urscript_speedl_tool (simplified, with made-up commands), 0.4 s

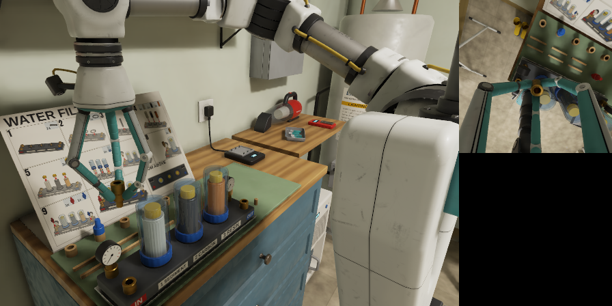R -177 246 422, 0 100 1, 68 0 74, 15, tips 0 -13 198, 14 9 199, -10 7 199. Base. Camera 433, 1 38 93, 100 -2 0

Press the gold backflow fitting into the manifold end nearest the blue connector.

speedl(in_tool([-0.098, -0.051, 0.148, 0.00, 0.00, 0.00]), a=5)
rq_move(207)
set_thumb([0.000, 0.000, 0.000])
set_index([0.000, 0.000, 0.000])
set_middle([0.000, 0.000, 0.000])
set_base([0.000, 0.000, 0.000])
